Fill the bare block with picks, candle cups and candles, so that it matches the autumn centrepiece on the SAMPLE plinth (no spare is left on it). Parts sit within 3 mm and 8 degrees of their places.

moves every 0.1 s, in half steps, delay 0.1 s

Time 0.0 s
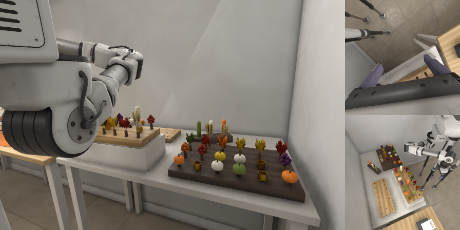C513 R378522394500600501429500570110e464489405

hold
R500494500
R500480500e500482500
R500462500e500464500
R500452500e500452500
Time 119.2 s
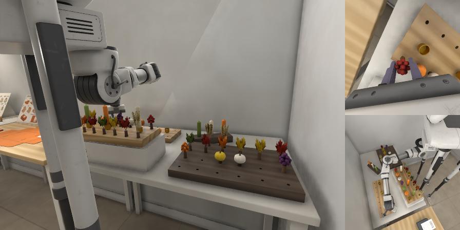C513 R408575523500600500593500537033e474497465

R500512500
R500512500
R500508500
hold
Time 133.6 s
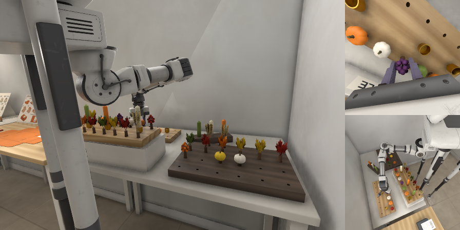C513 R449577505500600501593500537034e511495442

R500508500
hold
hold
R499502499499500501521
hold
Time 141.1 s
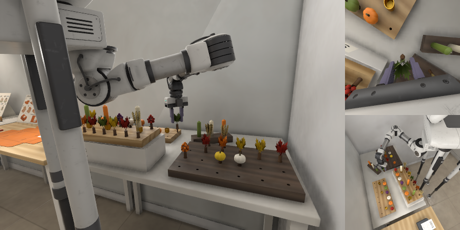C513 R504559470500600500593500537039e535486383

R443496601
R442496600
R439496600500500500500
R435496598
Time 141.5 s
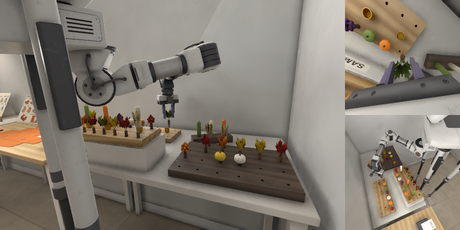C513 R492558491500600500593500537039e531487406

R432496595
R429498593
R429498593
R427502591
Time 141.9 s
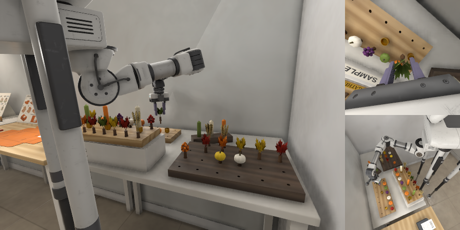C513 R478557510500600500593500537039e521488428

R427506591
R434516581
R447530566
R467538543501500499500
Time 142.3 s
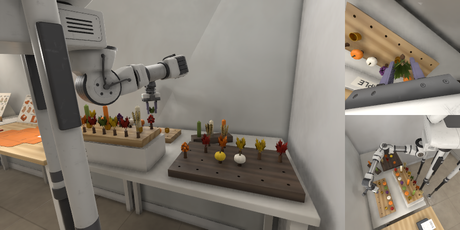C513 R464559527500600500593500537039e507492446

R485538521
R497528506
R503518500
R501510499
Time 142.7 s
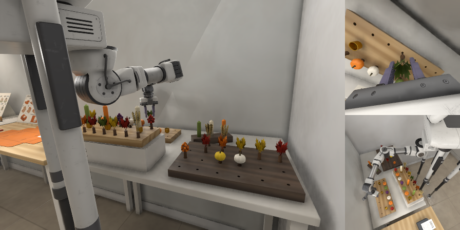C513 R461566532500600500593499537039e501496451

hold
hold
hold
R500502500
R500508500
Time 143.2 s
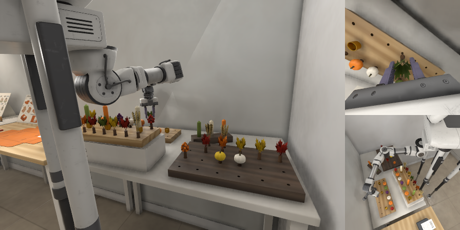C513 R461567531500600500593499537039e501497451

R499512499
R499512499
R499512499
R500512500
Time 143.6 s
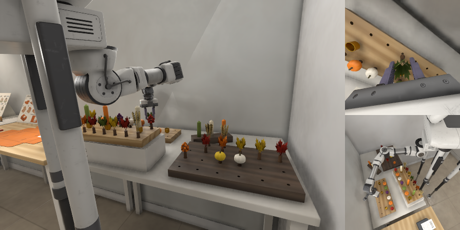C513 R461568531500600500593499537039e501498451

R500512500
R500512500
R500512500
R500512500
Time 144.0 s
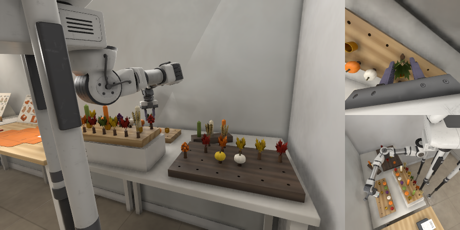C513 R461571531500600500593499537039e501499451

R500512500
R500514500
R500512500
R500512500
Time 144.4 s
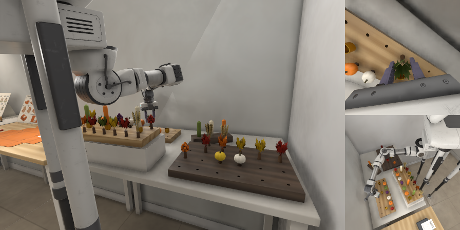C513 R461573531500600500593500537039e501500452

R500512500
hold
R500504500
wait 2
R500504500500500500515
hold
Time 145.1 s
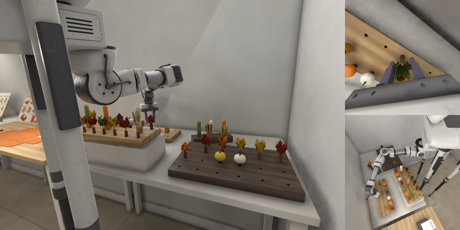C513 R461575531500600501593499537039e501501452

hold
R500502500
R500494500
R500480500
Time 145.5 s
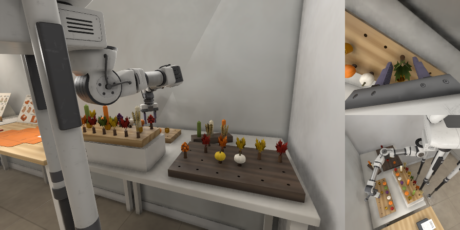C513 R461576531500600501593499537054e501502452

R501460499
R504436496
R513420487
R527412470
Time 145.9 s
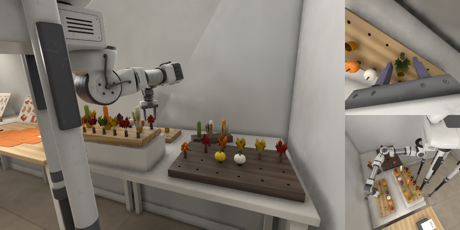C513 R461569531500600501593499537054e502498451

R543418450
R559434432e562462431
R567454420e567474420
R573470414
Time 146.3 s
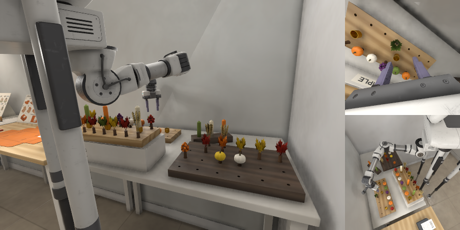C513 R469553522501600501593499537054e510488441

R574480413499500501500
R574488413
R575494412
R575496412
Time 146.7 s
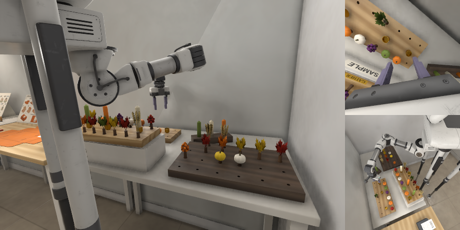C513 R483548504500600501593500537054e523485423

R574496410
R574496410500500500500
R575496412
R575496412
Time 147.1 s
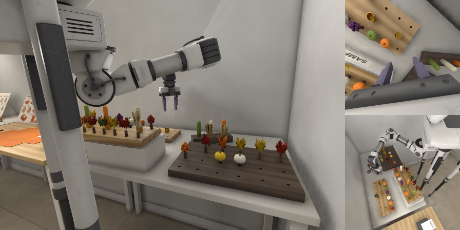C513 R498548486500600501593500537054e531483401

R574496413
R573496412
R573496412
R575496412
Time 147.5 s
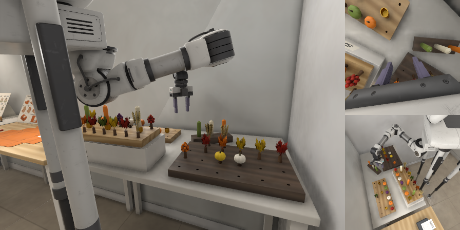C513 R513547468500600501593500537054e534483380

R575496412
R575496412
R575498412
R575500412
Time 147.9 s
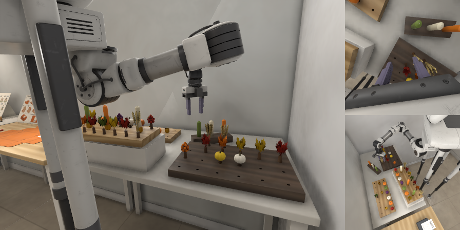C513 R529546450500600500593500537054e532484359

R575502412
R573506412
R567516417
R554528433
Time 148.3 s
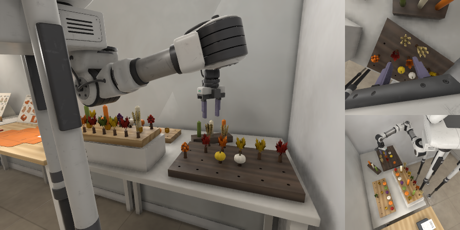C513 R544546432500600500593500537054e527486343

R538536456
R518536479
R506530494
R500520500
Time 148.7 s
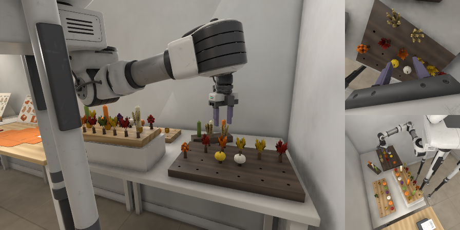C513 R552553422500600500593500537054e524490336

R500510503
hold
R500500500
hold
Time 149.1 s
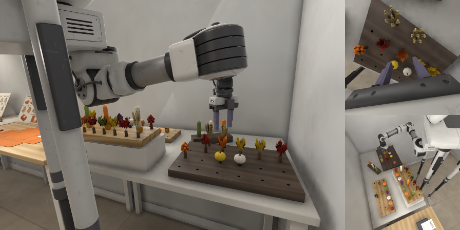C513 R552555422500600500593500537054e524491336

hold
R500518500e501516496
R500536500
R500558500
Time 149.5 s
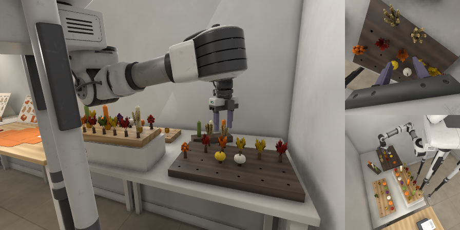C513 R552557422500600500593500537054e524492336

R500568500
R497570500
R499562501501500499500
R499546501
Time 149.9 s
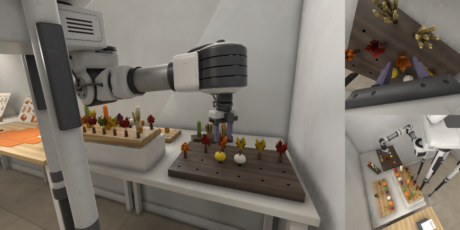C513 R552571422500600500593500537054e526498336

R500530500
R500516500
hold
hold
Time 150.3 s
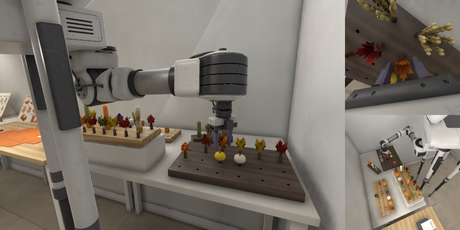C513 R552576422500600500593500537054e526502337

hold
R500498500500500500478
hold
hold
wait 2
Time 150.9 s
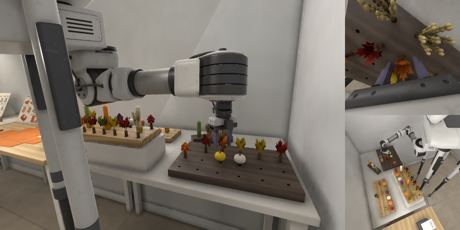C513 R552576422500600500593500537052e526502337

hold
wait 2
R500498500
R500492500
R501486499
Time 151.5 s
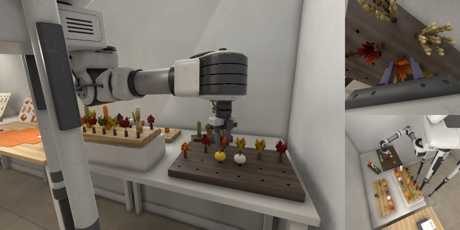C513 R552576422500600500593500537039e526502337

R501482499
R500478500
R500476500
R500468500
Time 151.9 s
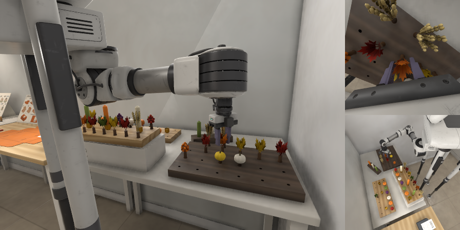C513 R552573422500600500593500537039e526500336

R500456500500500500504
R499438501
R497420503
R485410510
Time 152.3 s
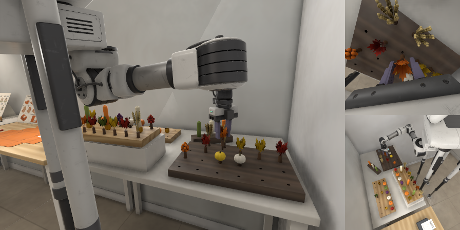C513 R552564422500600500593499537039e525495336

R465408522
R441426537
R423454553
R412484565
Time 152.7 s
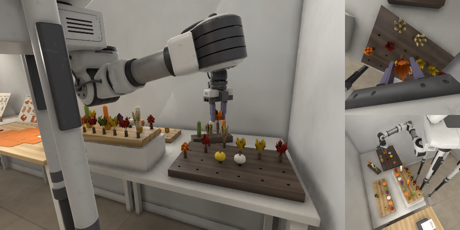C513 R545546426501600500593499537039e524486338

R409504573
R416512580
R423514587
R430514594e529506602
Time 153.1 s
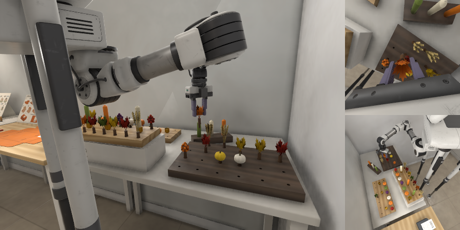C513 R528546440501600500593499537039e529483350

R436516597
R442516600
R444514602500500500500
R447514605
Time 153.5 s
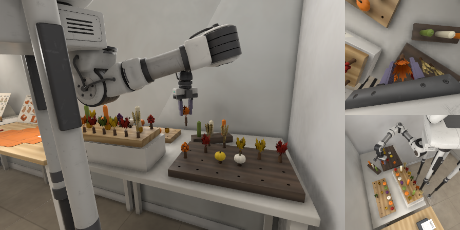C513 R515548460501600500593499537039e534483371

R450516605
R453516605501500501500
R454516607
R456516605500500500500
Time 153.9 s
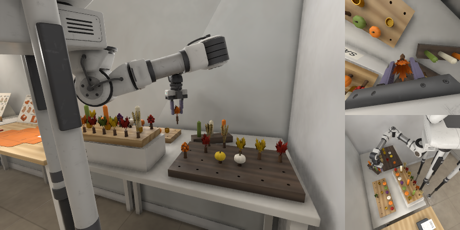C513 R504551481500600500593500537039e533485396

R456518605
R456522605
R457528607
R461534594
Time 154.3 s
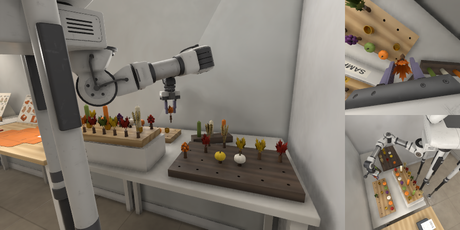C513 R495555503500600499593500537039e526488418

R468542575
R481544548
R492540523
R500528506
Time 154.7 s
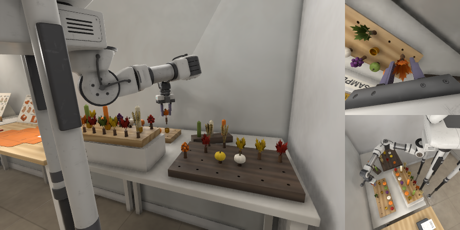C513 R488562519500600500593500537039e518494434

R503518500
R501510499
hold
hold
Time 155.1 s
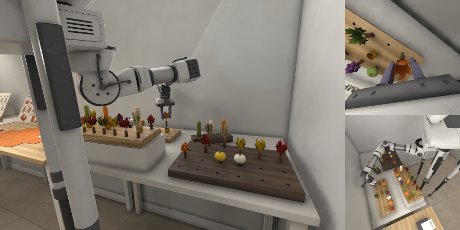C513 R488567519500600500593500537039e518497434

hold
R500502500
R500508500
R500512500
R500512500
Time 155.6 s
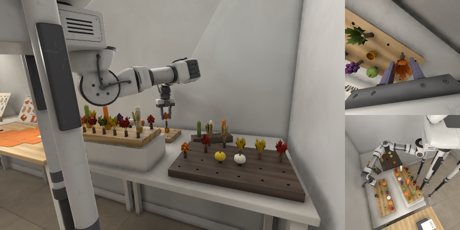C513 R488568519500600500593500537039e518497434

R500512500
R499512499
R499512499
R500512500
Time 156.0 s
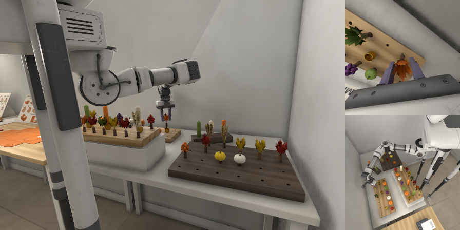C513 R488570519500600500593500537039e518498434

R500514500
R500514500
R500512500
R500512500
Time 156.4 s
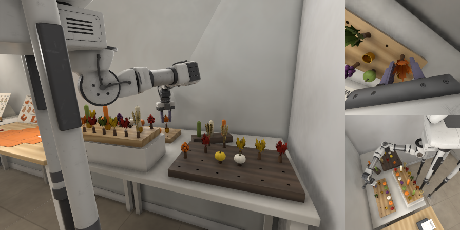C513 R488573519500600500593500537039e518499435

R500512500
R500512500
R500510500
R500508500
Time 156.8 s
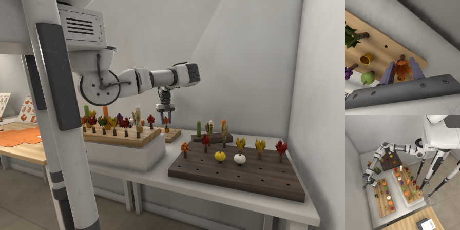C513 R488575519500600500593500537039e518501435

hold
hold
R500500500
hold
hold
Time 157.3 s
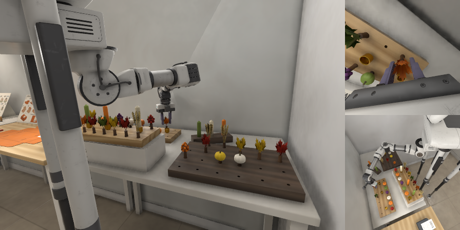C513 R488575519500600501593500537039e518501435

hold
R500502500500500500515
hold
hold
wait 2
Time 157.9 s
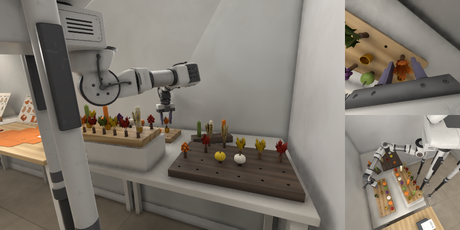C513 R488576519500600500593500537053e518501435

hold
R500496500
R500484500
R501468499
R506444497
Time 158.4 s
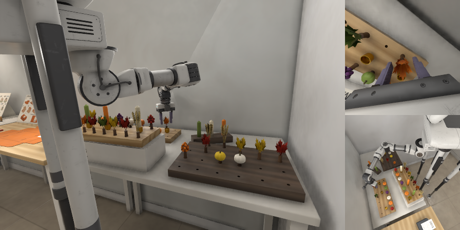C513 R488574519500600501593500537054e518500435

R511424489
R527414470
R546416450
R563434433
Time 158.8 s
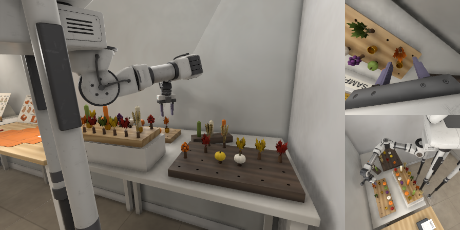C513 R492559515500600501593499537054e520493431

R571454421
R575474414
R578484412
R578492412
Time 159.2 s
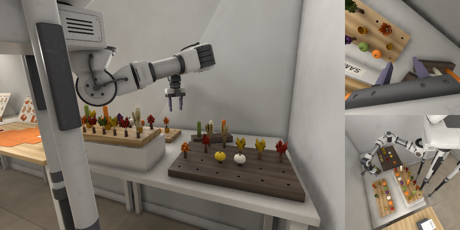C513 R506550499500600501593499537054e528486414

R578496412
R578498412
R578498412500500500500
R577500410
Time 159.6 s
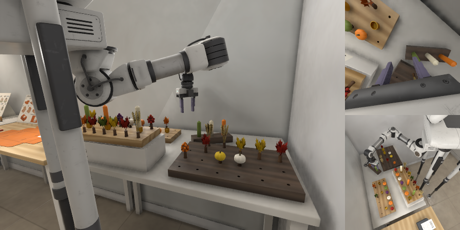C513 R522550481500600500593500537054e533485393

R580500410
R580500410
R578500412
R577500410
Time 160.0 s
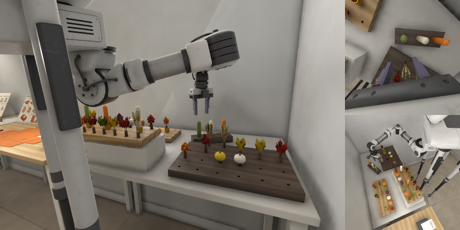C513 R538549463500600501593500537054e534485374

R578500412
R580500410
R578500412
R578500412
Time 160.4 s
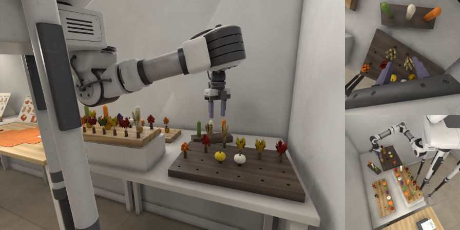C513 R554549444500600500593500537054e532486358

R578500412
R580502410
R580506410
R580510410
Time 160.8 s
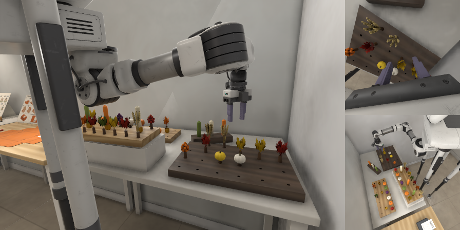C513 R570549426500600500593500537054e529488347

R575518414
R560528430
R543536450
R522538474
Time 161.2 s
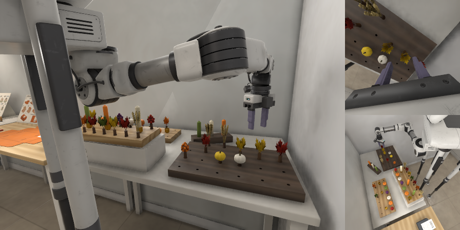C513 R584553411500600500593500537054e527491341

R508534491
R500522500
R500512500
hold
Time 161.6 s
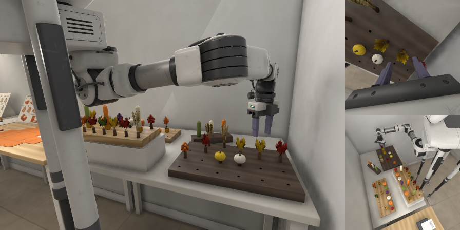C513 R586559409500600500593500537054e527495340

hold
hold
R499512501
R501528501
R501546501
